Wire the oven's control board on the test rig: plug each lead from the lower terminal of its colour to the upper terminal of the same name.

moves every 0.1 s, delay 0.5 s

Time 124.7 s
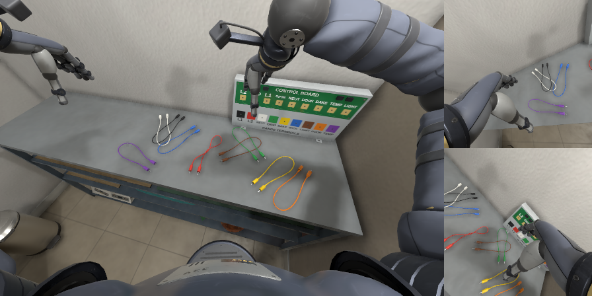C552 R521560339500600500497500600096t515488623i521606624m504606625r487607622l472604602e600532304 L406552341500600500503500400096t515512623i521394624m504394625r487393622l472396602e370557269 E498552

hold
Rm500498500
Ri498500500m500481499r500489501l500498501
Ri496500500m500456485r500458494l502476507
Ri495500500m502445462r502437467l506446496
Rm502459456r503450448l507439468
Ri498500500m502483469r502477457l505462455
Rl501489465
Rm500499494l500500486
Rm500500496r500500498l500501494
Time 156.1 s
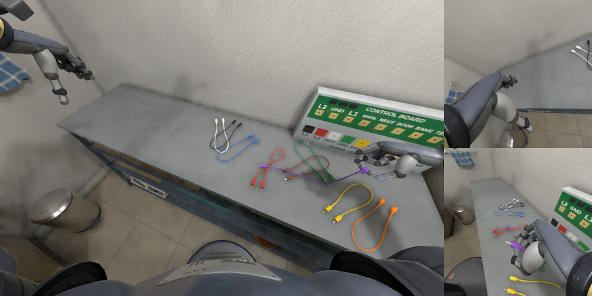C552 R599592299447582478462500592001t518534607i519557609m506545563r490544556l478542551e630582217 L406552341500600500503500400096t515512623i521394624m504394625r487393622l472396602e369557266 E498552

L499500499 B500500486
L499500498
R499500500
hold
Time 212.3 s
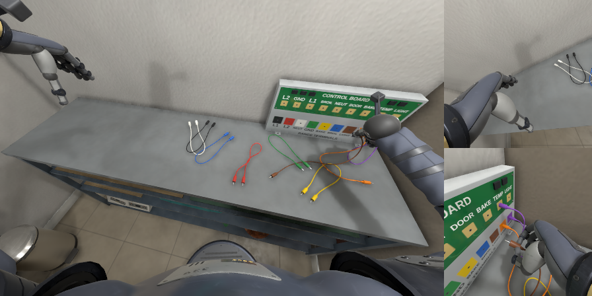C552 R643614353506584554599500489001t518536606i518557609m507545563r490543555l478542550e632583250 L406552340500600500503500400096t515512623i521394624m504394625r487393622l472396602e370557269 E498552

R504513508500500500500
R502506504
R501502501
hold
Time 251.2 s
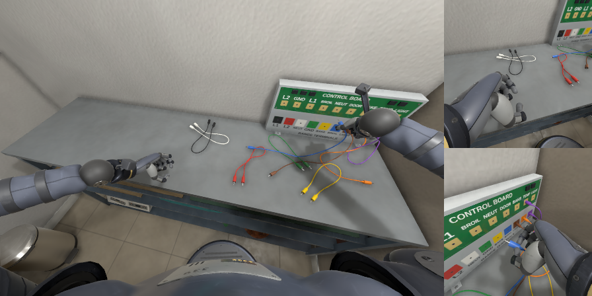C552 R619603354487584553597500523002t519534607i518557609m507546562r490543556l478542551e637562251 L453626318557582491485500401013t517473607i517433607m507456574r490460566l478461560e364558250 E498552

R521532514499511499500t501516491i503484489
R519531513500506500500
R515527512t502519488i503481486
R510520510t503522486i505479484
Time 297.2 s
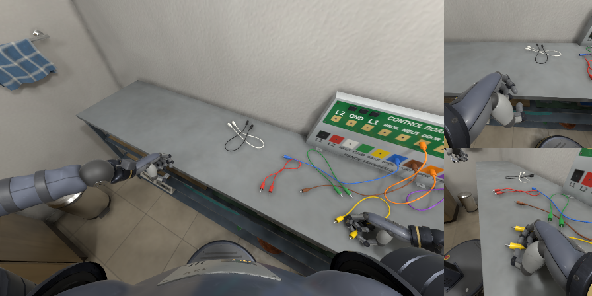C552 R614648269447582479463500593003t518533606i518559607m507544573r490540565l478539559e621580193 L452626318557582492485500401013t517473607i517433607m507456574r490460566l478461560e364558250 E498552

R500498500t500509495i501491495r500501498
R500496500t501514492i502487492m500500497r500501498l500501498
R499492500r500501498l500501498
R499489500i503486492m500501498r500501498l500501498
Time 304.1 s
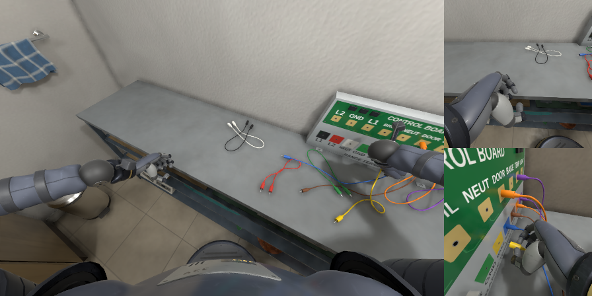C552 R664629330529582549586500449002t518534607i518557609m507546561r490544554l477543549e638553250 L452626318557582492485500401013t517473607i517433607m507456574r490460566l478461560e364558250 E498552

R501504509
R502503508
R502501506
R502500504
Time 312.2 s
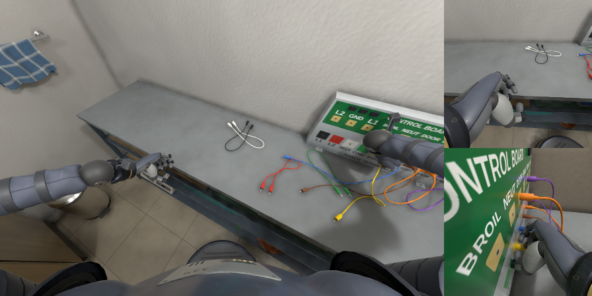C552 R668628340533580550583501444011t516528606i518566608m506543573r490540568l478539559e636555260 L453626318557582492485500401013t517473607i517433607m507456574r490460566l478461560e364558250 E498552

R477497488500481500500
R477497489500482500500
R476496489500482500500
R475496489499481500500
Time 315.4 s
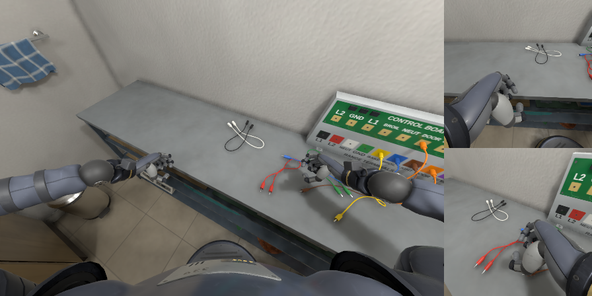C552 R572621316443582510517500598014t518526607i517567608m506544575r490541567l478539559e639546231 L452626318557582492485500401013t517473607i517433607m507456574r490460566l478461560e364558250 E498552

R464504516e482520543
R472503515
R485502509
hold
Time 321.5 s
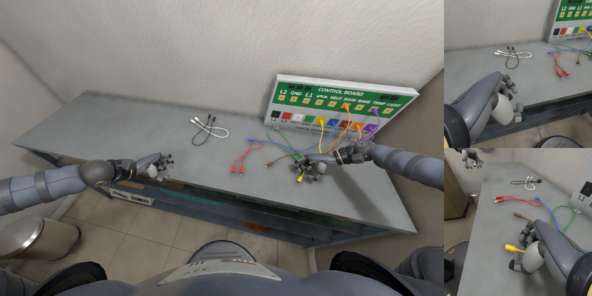C552 R586644322460582459428500570014t518526607i517567608m506544575r490541567l478539559e634563262 L453626318557582492485500401013t517473607i517433607m507456574r490460566l478461560e364558250 E498552

R500500500t500503500i500496500
Rt500504500i500495500
hold
Rt500503500i501495500
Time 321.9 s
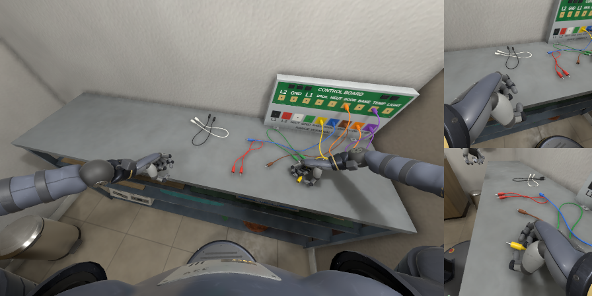C552 R584648320460582459428500570014t518526607i517567608m506544575r490541566l478539559e634564262 L453626318557582492485500401013t517473607i517433607m507456574r490460566l478461560e364558250 E498552

Ri501495500
Rt500502500i501495500
Rt500503500i500495500
Rt500503500i499500500
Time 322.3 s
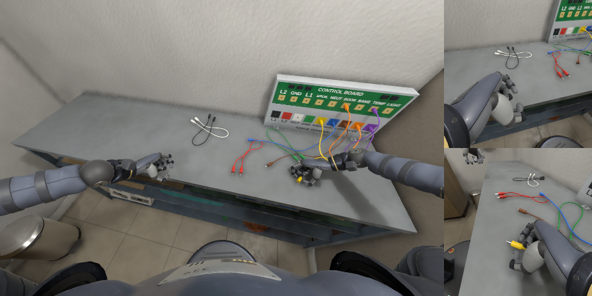C552 R584649320460582459428500570010t518529607i518565608m506544575r490541566l478539559e634564262 L453626318557582492485500401013t517473607i517433607m507456574r490460566l478461560e364558250 E498552

Rt500501499i500498499
Rt500504497i501494497m500500497r500500498l501500498
Rt501507496i502491496r500500497
Rt501508496m500500497l501500497
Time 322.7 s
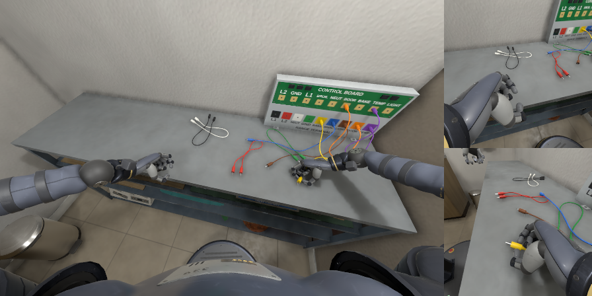C552 R584649320460582459428500570004t518532607i519559608m506544575r490541566l478539559e634564262 L453626318557582492485500401013t517473607i517433607m507456574r490460566l478461560e364558250 E498552

Ri501492496m500500497r500500497
Rm500500497r500500497l500500498
Rt501508496m500500497r500500497l500500498
Rm500500497r500500497l500500498
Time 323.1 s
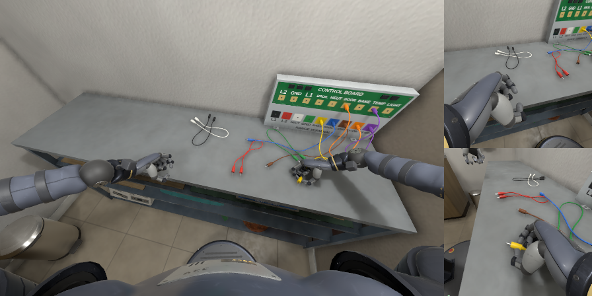C552 R584649320460582459428500570003t517533606i518558608m506544574r490541566l479539559e634564262 L453626318557582492485500401013t517473607i517433607m507456574r490460566l478461560e364558250 E498552

hold
Rt501511495i502489495m500500497r500500497l500501498
R500498500t502520488i504481488m500501498r500501498
R500496500t504528480i506474479m500501498
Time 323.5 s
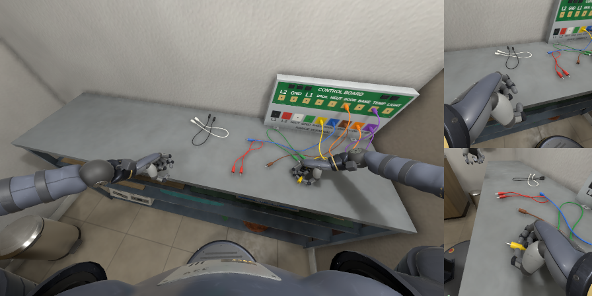C552 R584649320460582459428500570001t518534606i519557608m506544570r490541562l479539556e634564262 L453626318557582492485500401013t517473607i517433607m507456574r490460566l478461560e364558250 E498552

R501492502i506475479m500501498r499501499l500501499
R502489504t503524484i505478483m500500497r499501498l500501498
R505485507t502520488i504480487m500500497r500501497
R507484510t501516491i503484490m500501498l500501498
R507485511t501514492i503485491r500501499
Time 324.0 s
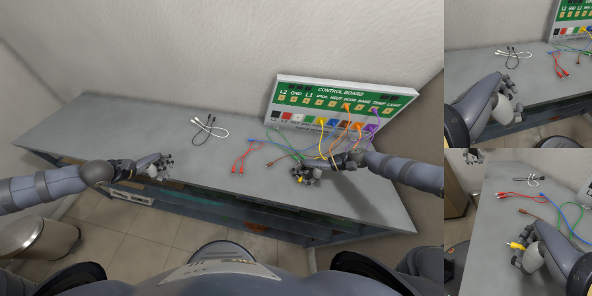C552 R584649320460582459428500570001t518534606i518556608m507544566r490540559l479540553e634564262 L453626318557582492485500401013t517473607i517433607m507456574r490460566l478461560e364558250 E498552

R506488509r499502500
R504492506
hold
hold
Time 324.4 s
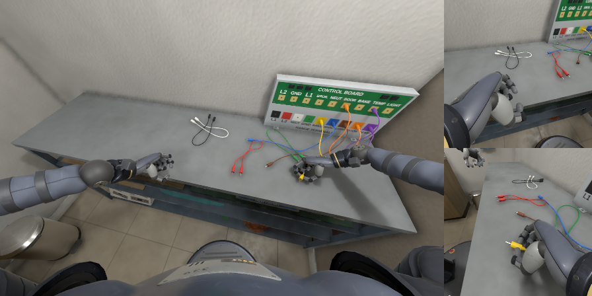C552 R585644321460582459428500570001t518535606i519556608m507545562r490542556l478541551e634563262 L453626318557582492485500401013t517473607i517433607m507456574r490460566l478461560e364558250 E498552

Rt502515492m500499501l500500501
hold
hold
R503494504e500496502
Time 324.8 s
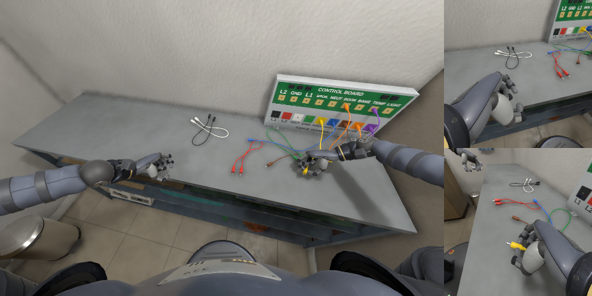C552 R588639325460582459429500570002t517534607i519556608m507546561r490544555l478542550e634562262 L453626318557582492485500401013t517473607i517433607m507456574r490460566l478461560e364558250 E498552

R506488508e499493505
R508482514500502500500e499494504
R509478518500506500500
R508476521500512499500
R508477521501516499500
R507479520501518500500
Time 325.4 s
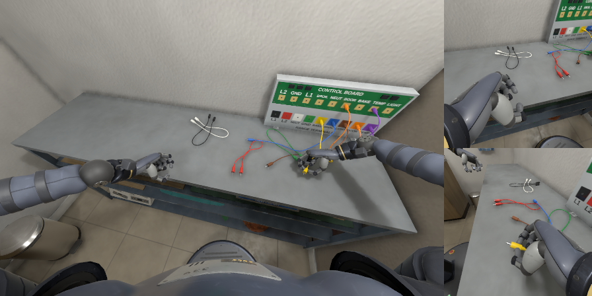C552 R588639325460582459428500570001t517534607i519556608m507545562r489544556l478542551e634561263 L453626318557582492485500401013t517473607i517433607m507456574r490460566l478461560e364558250 E498552

R506481519500519500500
R506481518500519499500
R507481518501519499500
R508481517501519500500
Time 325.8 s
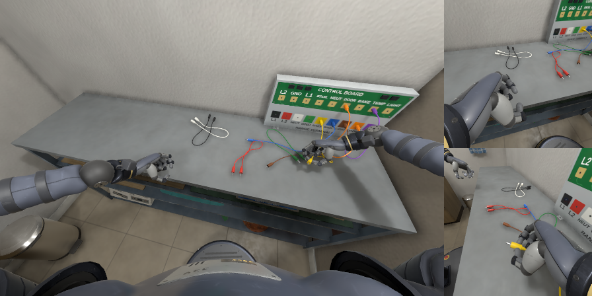C552 R591631332458582461433500574001t517534607i519556608m507545562r489544556l478542551e634559263 L453626318557582491485500401013t517473607i517433607m507456574r490460566l478461560e364558250 E498552

R509481517501519500500
R510482517500519499500
R510482516500519499500
R511482515500519500500
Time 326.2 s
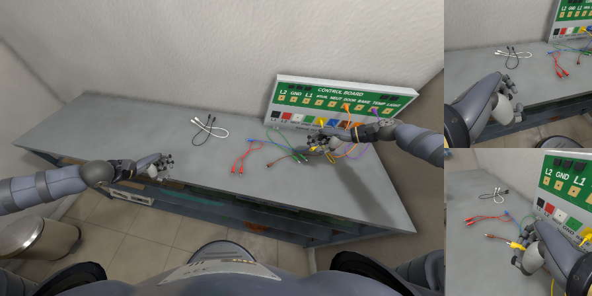C552 R594622341450582474455500589001t517534607i519556608m507545562r489544556l478542551e636556259 L453626318557582491485500401013t517473607i517433607m507456574r490460566l478461560e364558250 E498552

R512482515500519500500
R513482514500519499500
R514483513500519499500
R514483512500519500500
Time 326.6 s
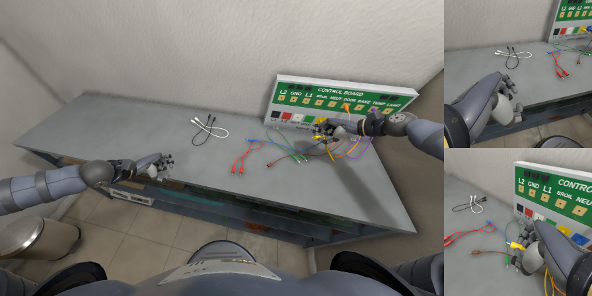C552 R597614350445583490482500598001t517534607i519556608m507545562r489544556l478542551e637554254 L453626318557582492485500401013t517473607i517433607m507456574r490460566l478461560e364558250 E498552

R515483512500520500500
R515483511500520499500
R516484511500519499500
R516484510500519500500
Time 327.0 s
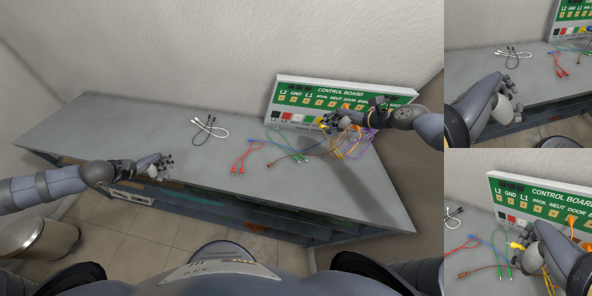C552 R603605358446584507513500599001t517534607i519556608m507545562r489544556l478542551e638552252 L453626318557582492485500401013t517473607i517433607m507456574r490460566l478461560e364558250 E498552

R517485508500519500500
R518486507499519499500
R518486506499519499500
R518487505500519500500
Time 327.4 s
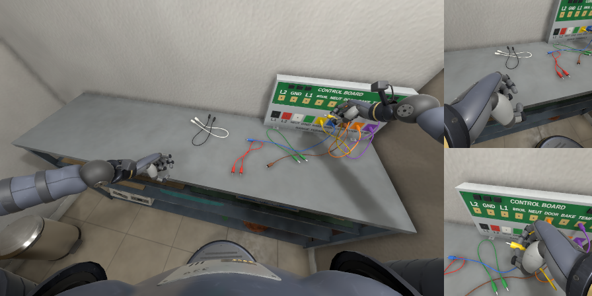C552 R610598363451584522541500591001t517534607i519556608m507545562r489544556l478542551e638551251 L453626318557582492485500401013t517473607i517433607m507456574r490460566l478461560e364558250 E498552

R518488504500519500500
R519489502500519500500e498494508 Le500500501
R519491501499519499500
R520493500499520499500
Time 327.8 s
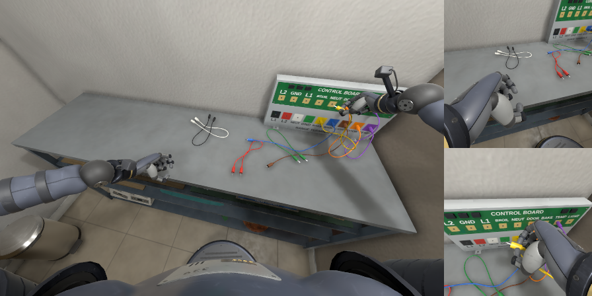C552 R617592367459585534564500577001t517534607i519556608m507545562r489544556l478542551e638551252 L453626318557582492485500401013t517473607i517433607m507456574r490460566l478461560e364558250 E498552

R519495498499519500500t502516490i503484489r500499500
R519497497500519500500t502515492i503485491
R519500496500519500500
R518503494499519499500
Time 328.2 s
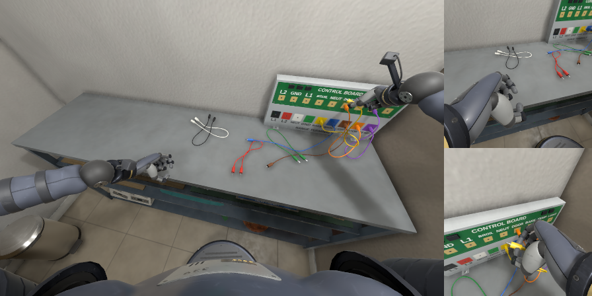C552 R626586369471585544583500556001t517534607i519556608m507545562r489544556l478542551e637549255 L452626318557582492485500401013t517473607i517433607m507456574r490460566l478461560e364558250 E498552

R516505493499519499500
R515508492499519500500
R514511492499519500500
R513515492499519500500
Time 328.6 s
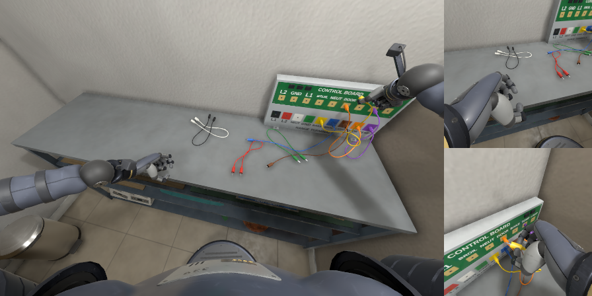C552 R635584369485585550596500530001t518534607i519556608m507545562r489543556l478542551e636548258 L453626318557582491485500401013t517473607i517433607m507456574r490460566l478461560e364558250 E498552

R512518495499518500500
R512525504500513500500
R512530515500508500500e490504522
R510528522e489504525
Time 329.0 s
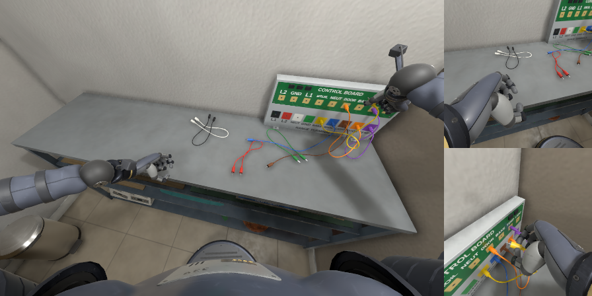C552 R643586366499586552600500502001t518534607i519556608m507545562r489543556l478542551e635548262 L453626318557582492485500401013t517473607i517433607m507456574r490460566l478461560e364558250 E498552

R507522524t503518489i504483488e489503524
R505516519t503521487i504480486
R503509513t503523484i505478483
R501504506t503523485
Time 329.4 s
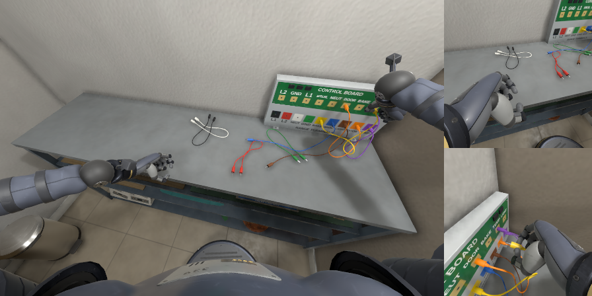C552 R649594365512586550597500477001t518534607i519556608m507545562r489543556l478542551e633550268 L453626318557582492485500401013t517473607i517433607m507456574r490460566l478461560e364558250 E498552

Rt502519488i504482487m500501499r500501499l500500499
Rt502515492i503485491
Rl501500500
Rm500500501
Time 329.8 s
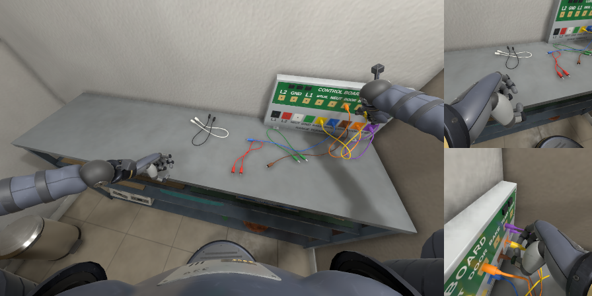C552 R652604374513586549597500474001t518534607i518556608m507545562r489543556l478542551e628551277 L453626318557582491485500401013t517473607i517433607m507456574r490460566l478461560e364558250 E498552

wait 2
R499500494
R497500488
R497500484
R496499483
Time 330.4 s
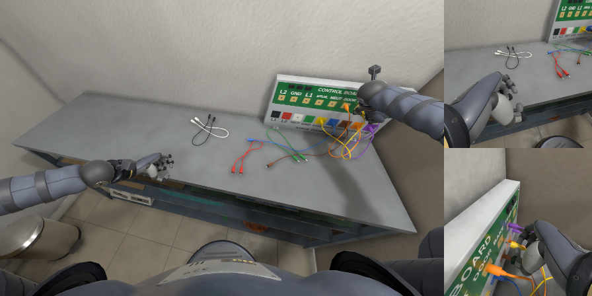C552 R653605375513586549597500474002t518534607i519556608m507546561r490544555l478542550e627552279 L453626318557582492485500401013t517473607i517433607m507456574r490460566l478461560e364558250 E498552

R496500483
R497500486
R498500492
hold
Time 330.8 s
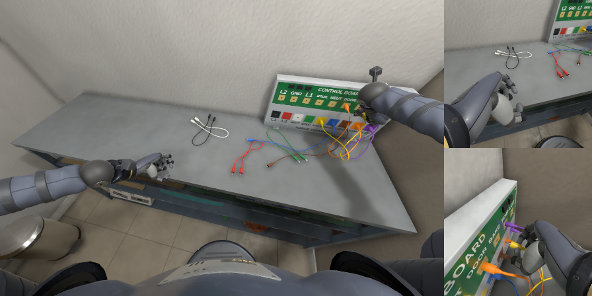C552 R652605372513586549597500474002t518534607i519556608m506546562r490544555l478542550e628552277 L453626318557582491485500401013t517473607i517433607m507456574r490460566l478461560e364558250 E498552

hold
hold
R500500500
hold
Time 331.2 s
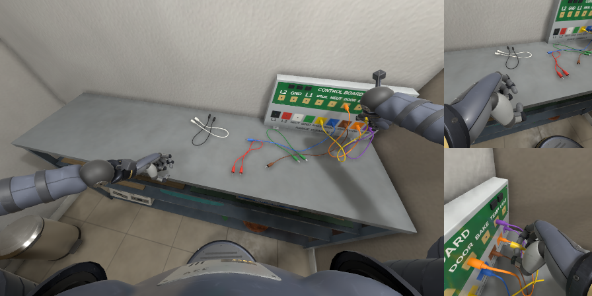C552 R650605366514586549597500474002t518534607i519556608m506546562r490544555l478542550e632552271 L453626318557582492485500401013t517473607i517433607m507456574r490460566l478461560e364558250 E498552

hold
R502500507
R503500514
R503500518
R503501517
R503501517500499500500
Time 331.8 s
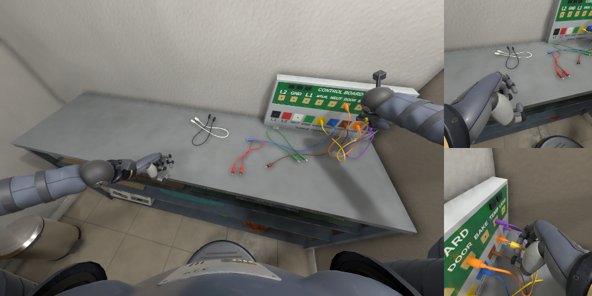C552 R650605366513586549597500474002t518534607i519556608m506546562r490544555l478542550e632552270 L453626318557582492485500401013t517473607i517433607m507456574r490460566l478461560e364558250 E498552

R503500515
R502500509
R501500503
hold
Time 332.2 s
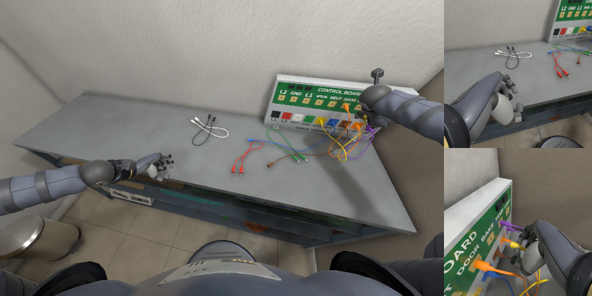C552 R651606371513586549597500474002t518534607i519556608m506546562r490544555l478542550e630552275 L453626318557582492485500401013t517473607i517433607m507456574r490460566l478461560e364558250 E498552

hold
hold
R501499501
R501499503
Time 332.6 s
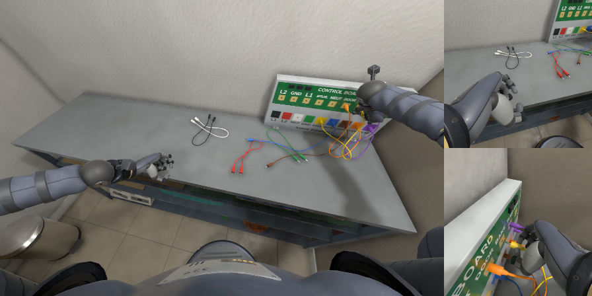C552 R653606376513586549597500475002t518534607i519556608m506546562r490544555l478542550e627553280 L453626318557582492485500401013t517473607i517433607m507456574r490460566l478461560e364558250 E498552

R501499504
R500500503
R500500503
R501500503
R501499502e499496502
R500499502
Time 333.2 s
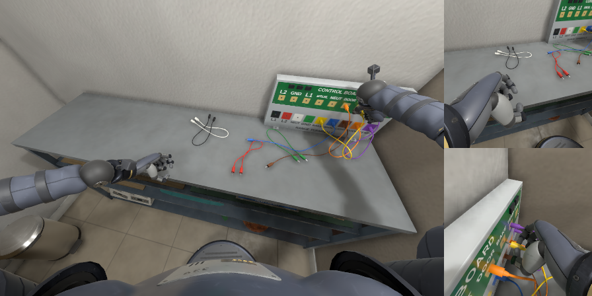C552 R653606377513586549597500475002t518534607i519556608m506546562r490544555l478542550e626553280 L453626318557582492485500401013t517473607i517433607m507456574r490460566l478461560e364558250 E498552

R500499501
hold
Rt501515492i503485490r500499500
hold
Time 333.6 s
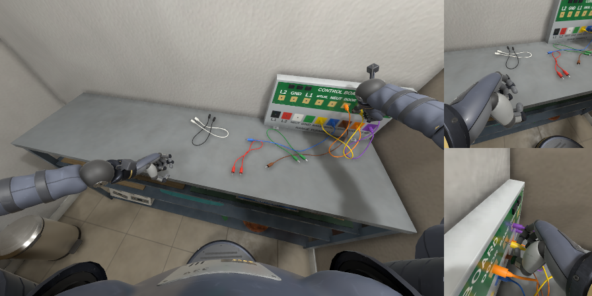C552 R653606379513586549597500475002t518534607i519556608m506546562r490544555l478542550e625553282 L453626318557582492485500401013t517473607i517433607m507456574r490460566l478461560e364558250 E498552

hold
R500499501t502513493i503486491
R500498502500501500500t501512494i502487492
R500497503500502500500i502488492
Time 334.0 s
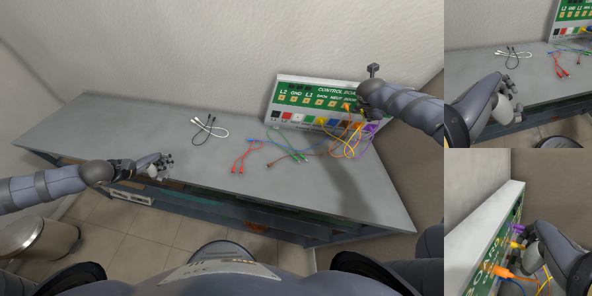C552 R653605379513586549597500475002t518534607i519556608m506546562r490544555l478542550e625552282 L453626318557582492485500401013t517473607i517433607m507456574r490460566l478461560e364558250 E498552

R500498505t501513493i502487491
R499498507500501500500t502515492i500485489
R498498508500502500500t504516491i499483488
R498499508t506518490i502482487
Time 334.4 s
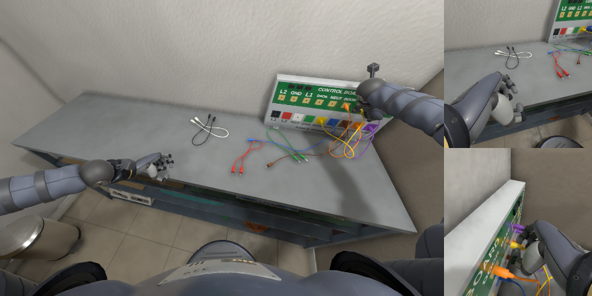C552 R653605379513586549597500475002t518534607i519556608m506546562r490543556l478542550e625552282 L453626318557582492485500401013t517473607i517433607m507456574r490460566l478461560e364558250 E498552

R499500509500502500500t507519489i504481487
R500500508500502500500t506520488i505480486
R501500509501502500500t506520489
R501500510
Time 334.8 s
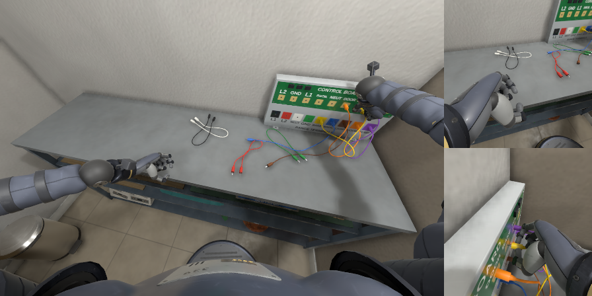C552 R654605380514586549596500472002t515534606i521557609m506546562r490543556l478542550e623552284 L452626318557582492485500401013t517473607i517433607m507456574r490460566l478461560e364558250 E498552

Rt507519489i505481486
hold
hold
hold
